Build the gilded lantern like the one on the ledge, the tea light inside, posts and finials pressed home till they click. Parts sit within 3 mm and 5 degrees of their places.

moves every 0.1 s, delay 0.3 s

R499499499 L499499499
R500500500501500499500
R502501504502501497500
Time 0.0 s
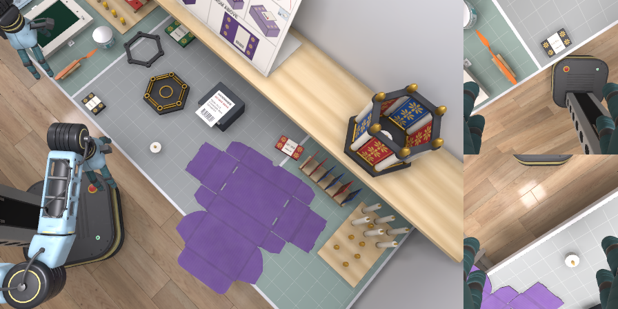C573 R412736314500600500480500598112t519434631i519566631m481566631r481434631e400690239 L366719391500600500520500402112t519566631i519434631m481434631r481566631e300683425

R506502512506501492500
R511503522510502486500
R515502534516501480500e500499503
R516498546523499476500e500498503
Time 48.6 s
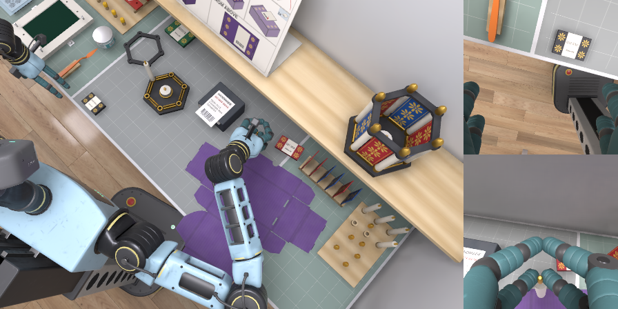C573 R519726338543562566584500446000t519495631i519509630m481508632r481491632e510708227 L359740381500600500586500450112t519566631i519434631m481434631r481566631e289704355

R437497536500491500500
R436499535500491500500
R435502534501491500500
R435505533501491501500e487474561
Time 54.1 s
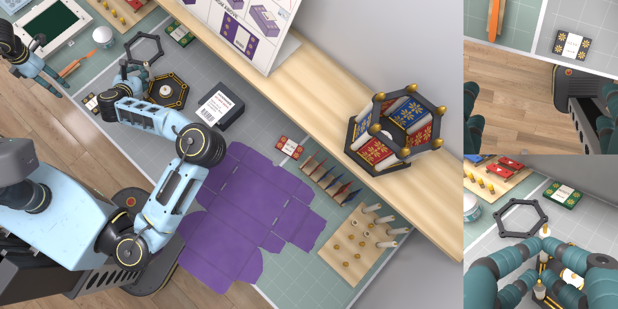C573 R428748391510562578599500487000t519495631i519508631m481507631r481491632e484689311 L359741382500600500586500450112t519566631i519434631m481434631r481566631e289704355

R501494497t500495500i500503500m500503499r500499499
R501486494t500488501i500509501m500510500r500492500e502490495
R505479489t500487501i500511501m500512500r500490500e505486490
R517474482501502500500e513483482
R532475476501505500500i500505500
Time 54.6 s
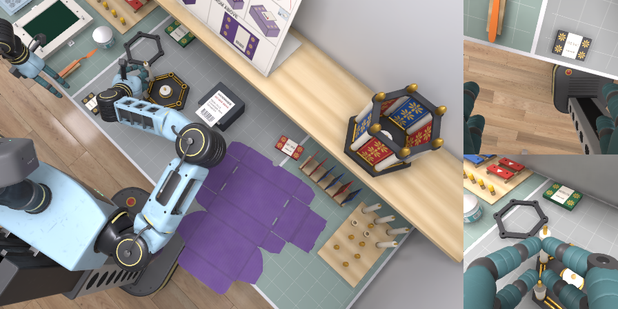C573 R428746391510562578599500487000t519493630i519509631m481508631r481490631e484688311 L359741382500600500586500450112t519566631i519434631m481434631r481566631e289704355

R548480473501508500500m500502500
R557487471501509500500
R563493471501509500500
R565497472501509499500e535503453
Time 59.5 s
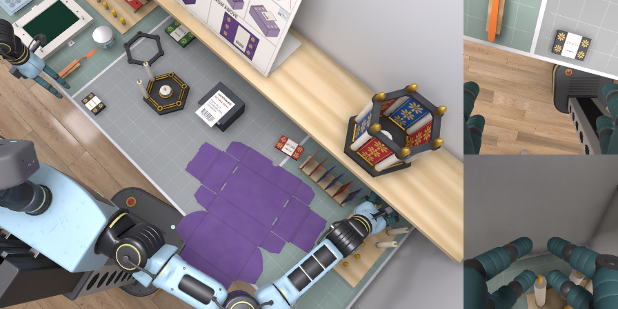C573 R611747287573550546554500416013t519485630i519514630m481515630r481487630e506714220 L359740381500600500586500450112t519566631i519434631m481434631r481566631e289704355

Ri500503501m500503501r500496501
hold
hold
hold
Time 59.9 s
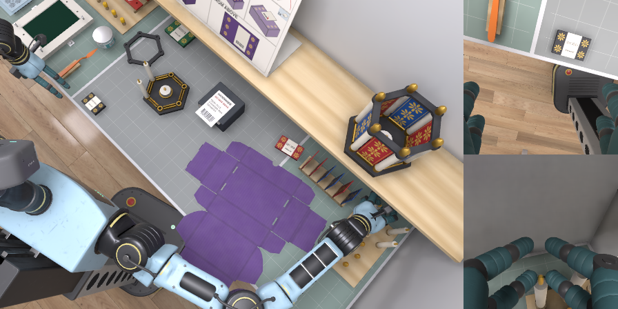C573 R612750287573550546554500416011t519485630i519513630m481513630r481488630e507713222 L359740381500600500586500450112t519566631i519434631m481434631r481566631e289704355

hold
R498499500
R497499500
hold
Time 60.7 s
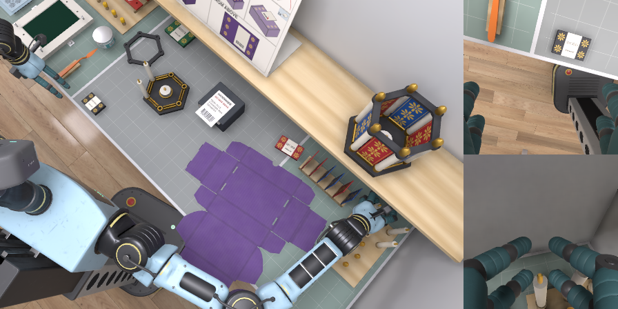C573 R611750288573550546554500416015t519484631i519515631m481516631r481484631e507713222 L359740381500600500586500450112t519566631i519434631m481434631r481566631e289704355

R499500500
Rt500504500i500496500m500496500r500505500
Rt500504500i500496500m500496500r500505500
Rt500504500i500496500m500496500r500505500
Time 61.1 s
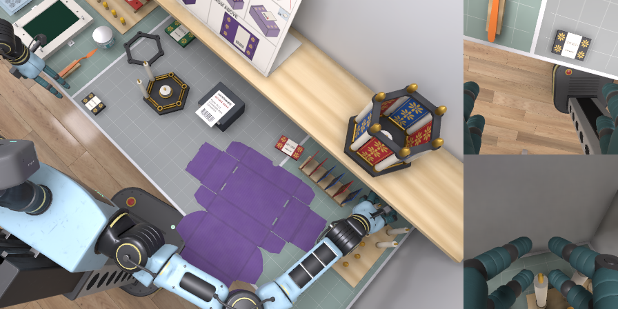C573 R611750288573550546554500416012t519485631i519514631m481515631r481486631e507714222 L359740381500600500586500450112t519566631i519434631m481434631r481566631e289704355

Rt500504500i500496500m500496500r500505500
Rt500504500i500496500m500501500r500501500
Rt500504500i500496500r500500499
R499496499t500501499i500499499m500496498r500504498
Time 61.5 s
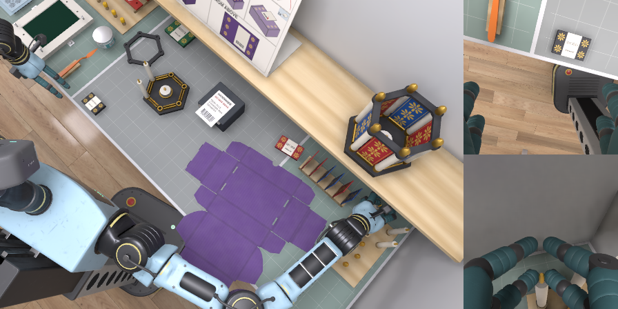C573 R611751288573550546554500416003t519490631i519509631m481511631r481491631e507713222 L359740381500600500586500450112t519566631i519434631m481434631r481566631e289704355

R499491499t500504498i500493497m500489496r500511496
R499484499t500508496i500487493m500483493r500517493
R499479500t500511495i500483491m500480491r500520490
R499482500t500504498i500492496m500489496r500511495
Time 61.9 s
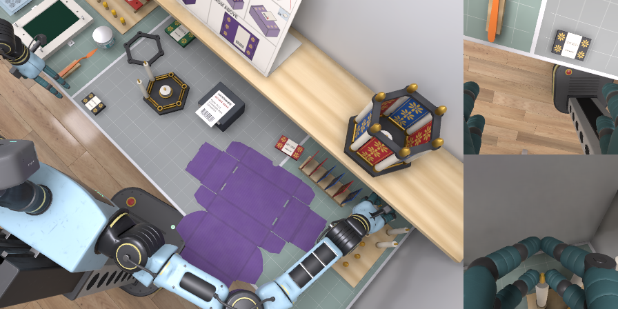C573 R611750288573550546554500416000t519493631i519507631m481511631r481492631e507713222 L359740381500600500586500450112t519566631i519434631m481434631r481566631e289704355

Rt500500499i500498499m500495498r500505498
Rt500499500i500499499
hold
hold
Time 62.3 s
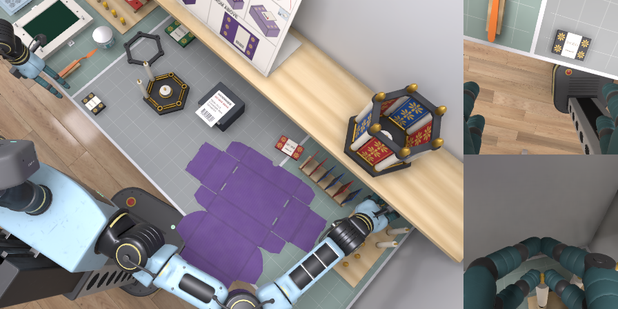C573 R611745288573550546554500416000t519494630i519506630m481510631r481493631e506713221 L359740381500600500586500450112t519566631i519434631m481434631r481566631e289704355

R487497497
R474494495500499500500
R457490492500498500500t500506497i500491496m500487494r500512494e476521470
R445486493500497500500t500511495i500485492m500481491r500519490e469525466
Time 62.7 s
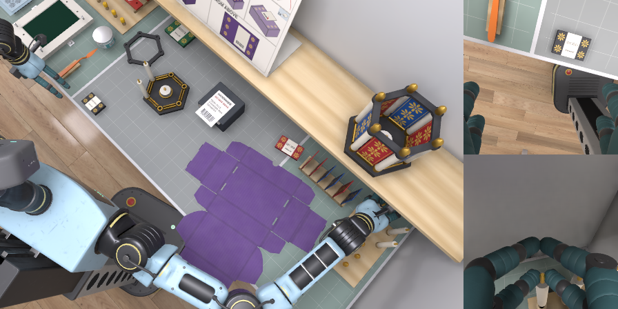C573 R611744288573550546554500416000t519492630i519506630m481511631r481493631e507713221 L359740381500600500586500450112t519566631i519434631m481434631r481566631e289704355

R437484499500495500500t500508496i500487494m500483492r500516492e467524468
R434483507500494500500t500501500i500498499m500494498r500506497e470520474
R435483519500493500500t500499500i500499500m500495498r500505498e476515481
R437485528500493500500i500500499
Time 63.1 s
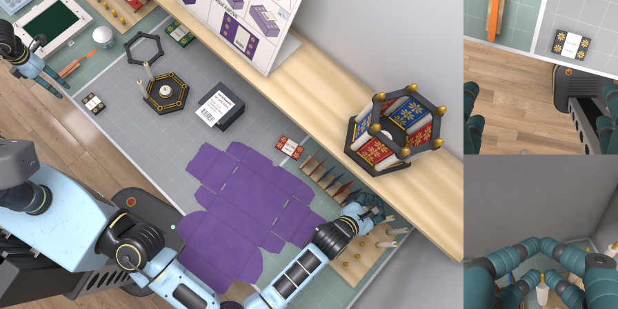C573 R595741286572550548556500417000t519494630i519505629m481510631r481493631e497721210 L359740381500600500586500450112t519566631i519434631m481434631r481566631e289704355

R440487536500492500500i500499499
R442489541501492500500e499500499
R444490545501492501500t500505498i500492497m500488495r500512495e506498505
R446490547500492501500t500510496i500485493m500481491r500519490e512496509
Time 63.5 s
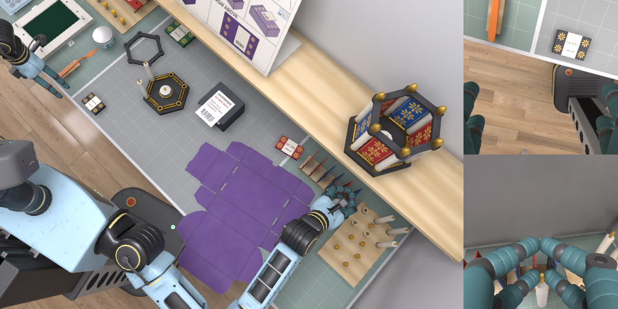C573 R575736294568550553562499421000t519492630i519506630m481510631r481492631e491724205 L359740381500600500586500450112t519566631i519434631m481434631r481566631e289704355

R447490549500492501500t500508496i500488494m500483492r500517491e517492513
R448490549500492500500t500501500i500499500m500494498r500506498e521487518
R449491549500492500500t500499500i500501500m500495498r500505498e524483522
R450491549500492500500e526481525
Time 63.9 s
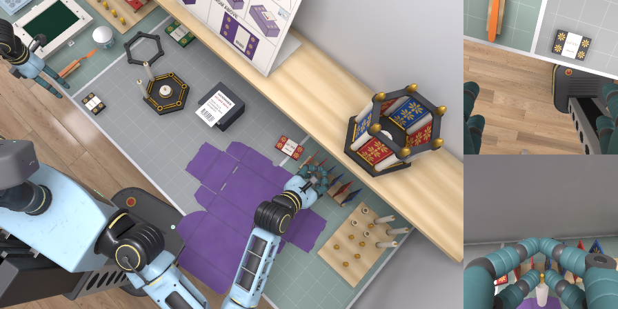C573 R557733309564550559568500427000t519494630i519505629m481510631r481493631e494723208 L359740381500600500586500450112t519566631i519434631m481434631r481566631e289704355

R449491549500492500500
R449490549501493500500t500503499i500496498m500491496r500509496
R449490548501493500500t500507497i500489495m500484493r500516492
R449490548501493501500t500511495i500484492m500480490r500520489
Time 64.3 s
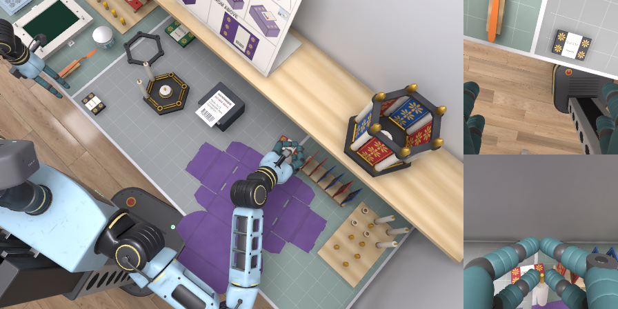C573 R541730325558550564574499433000t519492630i519507630m481510631r481492632e502717216 L359740381500600500586500450112t519566631i519434631m481434631r481566631e289704355

R449490547500493501500t500504498i500493497m500489495r500512494
R449490547500492500500t500499500i500501500m500495498r500505498e518464553
R448491547500492500500
R448491547500493500500
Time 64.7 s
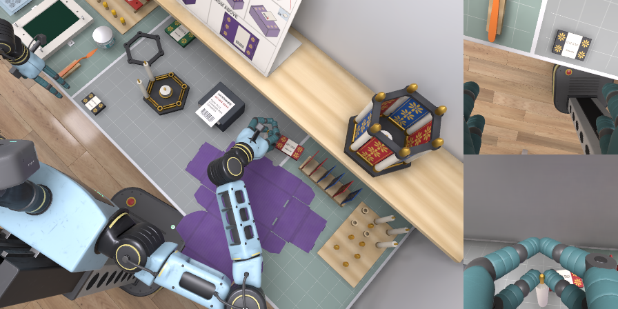C573 R526727340554550568578500438000t519494629i519505629m481509631r481493631e509710226 L359740381500600500586500450112t519566631i519434631m481434631r481566631e289704355

R447492546500493500500
R447494546501493500500t500505498i500492497m500488495r500512494
R446495546501492500500t500510496i500486493m500481491r500519490e492474563
R447497546501492501500t500510495i500485492m500480490r500520489e487477562
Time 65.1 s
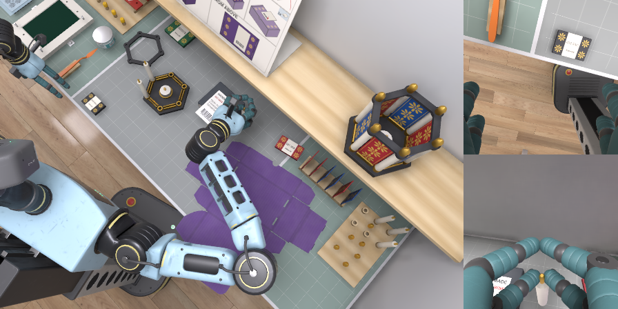C573 R509725356549550571583499444000t519492630i519507629m481510631r481492631e514698244 L359740381500600500586500450112t519566631i519434631m481434631r481566631e289704355

R447498546500492500500t500503499i500494497m500489495r500511495e483480561
R447501545500493500500t500499501i500501500m500495498r500505498e479486561
R447505545500493500500t500498501e476491559
R447508545501493500500m500495498e473496557
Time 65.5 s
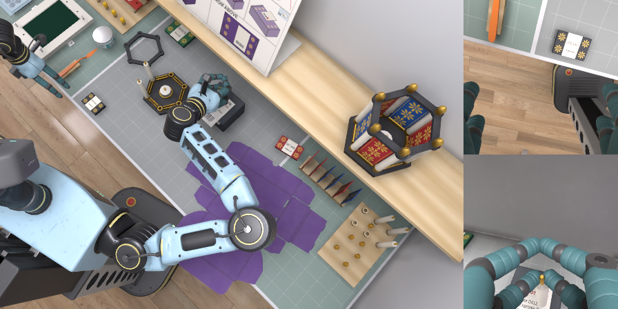C573 R490723373542550576587500451000t519494629i519505629m481509631r481493631e511687270 L359741381500600500586500450112t519566631i519434631m481434631r481566631e289704355

R448512544501493500500e471501554
R449515544501492500500t500505498i500493497m500488495r500512495e469507552
R450519543501492501500t500510495i500486493m500481491r500519490e468510548
R451523542501492501500t500510495i500485492m500480490r500520489
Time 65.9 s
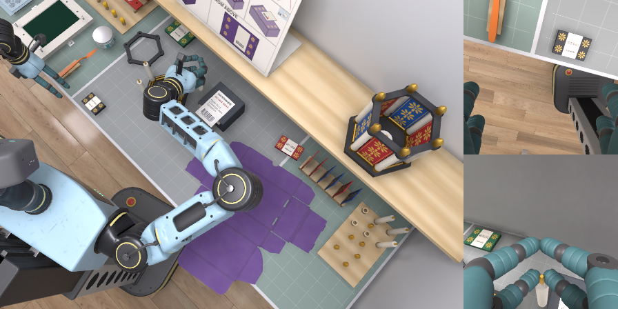C573 R472726389537550578591499458000t519492630i519507629m481510631r481492631e503685290 L359741382500600500586500450112t519566631i519434631m481434631r481566631e289704355

R455528539501492500500t500503499i500495498m500489496r500511495
R460531534501493500500t500498501i500501501m500496499r500505498
R471530525500495500500m500496498
R482526515t500499500i500501500
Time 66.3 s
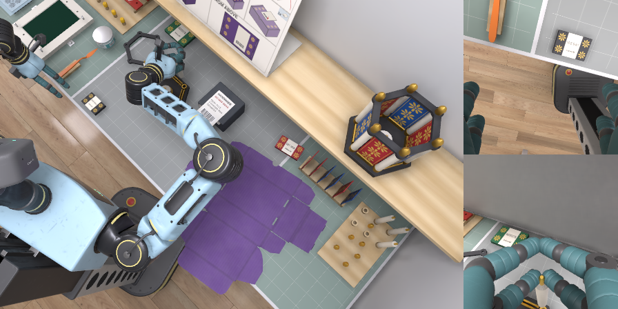C573 R456733403530550581594500466000t519494629i519505629m481509631r481493631e492688305 L358741382500600500586500450112t519566631i519434631m481434631r481566631e289704355

R492517507t500502498i500497498m500492496r500509496
R498509502501499500500t500507496i500490494m500485492r500516492
R500503499t500510495i500486492m500480490r500520489
Rt500507497i500490495m500484493r500516492
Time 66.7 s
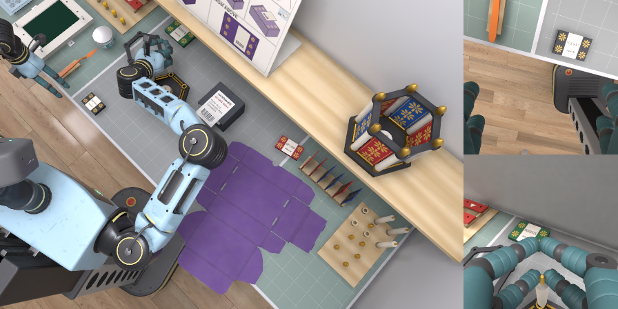C573 R447742410527551582595500469000t519492630i519506629m481510631r481493631e485694312 L358741382500600500586500450112t519566631i519434631m481434631r481566631e289704355

Rt500499501i500501501m500495499r500506498
Rt500498501i500502501m500496499r500505498
hold
hold
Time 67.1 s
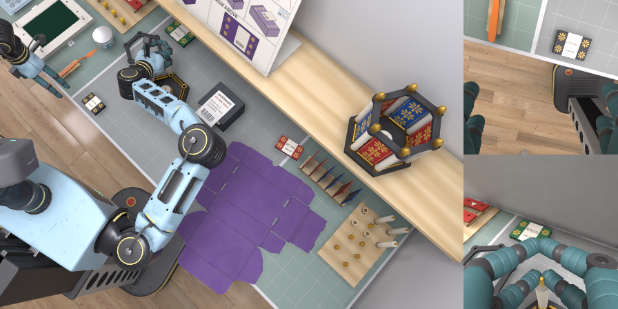C573 R447743411526550583595500470000t519493629i519505628m481509631r481493631e485695312 L359741382500600500586500450112t519566631i519434631m481434631r481566631e289704355

R502499498t500505498i500493497m500488495r500512494
Rt500510496i500486493m500481491r500519490
R502499498t500510495i500485492m500480489r500520489
Rt500504499i500494498m500489495r500511495
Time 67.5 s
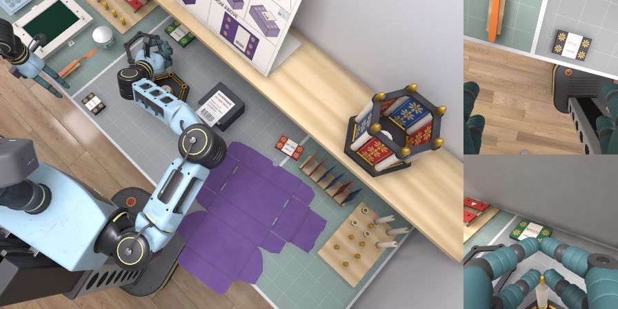C573 R447743411526550583595500470000t519492629i519506629m481510631r481493631e485695312 L359741382500600500586500450112t519566631i519434631m481434631r481566631e289704355

Rt500499501i500501501m500496499r500504499
Rt500498501i500502501m500496499
Ri500501500m500496498r500504498
hold
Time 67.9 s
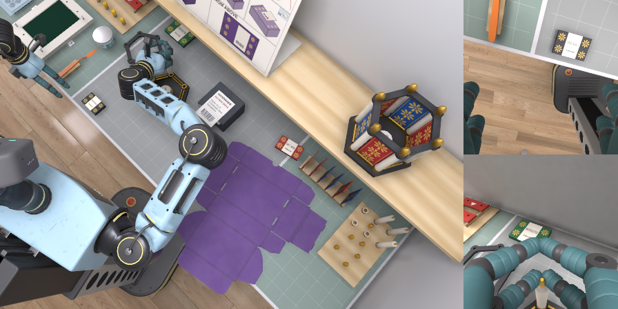C573 R448743410526550583595500470000t519493630i519506629m481509631r481494631e485695312 L359741382500600500586500450112t519566631i519434631m481434631r481566631e289704355

R501501499t500505497i500493496m500489494r500512494
R501504500t500510495i500486493m500482491r500518490
R501507500t500510495i500485492m500481490r500519489
R500509499t500504499i500494498m500489496r500510495
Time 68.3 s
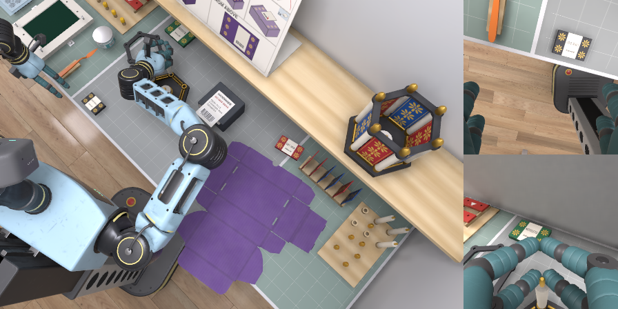C573 R448743410526550583595500470000t519491630i519507629m481509631r481493631e485695312 L359741382500600500586500450112t519566631i519434631m481434631r481566631e289704355

R500509499t500499501i500501501m500499500r500500499
R500509499t500496503i500504503m500501502r500498502
R500508499t500499501i500502502m500499501
R501508500t500501501r500500501
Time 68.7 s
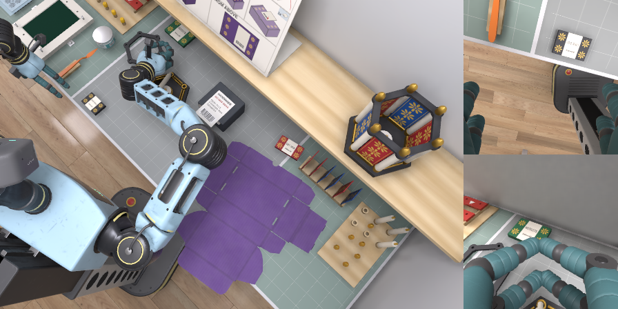C573 R448745411526550583595500470000t519493629i519505629m481506630r481496630e485696313 L359741382500600500586500450112t519566631i519434631m481434631r481566631e289704355

R501509501t500503500i500498501
R501510501t500503500i500498500
R500511500t500502499i500495498m500494497r500507497
R500509499t500507496i500487493m500486493r500515493
